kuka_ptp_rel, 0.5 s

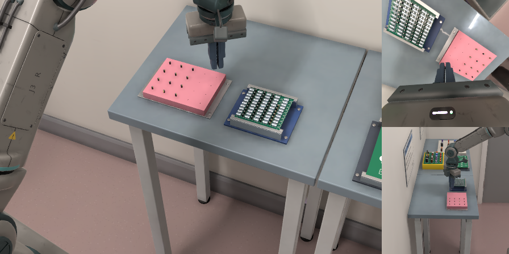R joints -3 44 -8 81 7 55 130, 660 -17 875, 0 0 -100, -69 72 0, 3. Torso joints 473. Camera -48 -481 1651, 52 40 -76, 56 -83 -5

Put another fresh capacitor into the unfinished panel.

PTP_REL {A1 12.90, A2 1.03, A3 12.76, A4 -1.94, A5 -10.33, A6 0.90, A7 -48.36}
GRIP(0.0)
SET_torso({t1 0.8})
